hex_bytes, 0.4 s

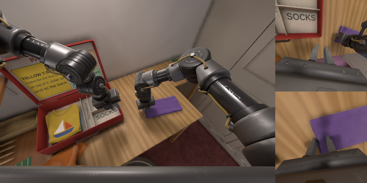R 63 669 366, 14 99 4, 96 -14 25, 31. L -114 488 280, 23 97 12, 93 -26 27, 19. Base. Head 0 52. Camera 685, 0 79 62, 100 0 0

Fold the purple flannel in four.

7FD8388097727F2805D10800800800800800800D4D800800800800800
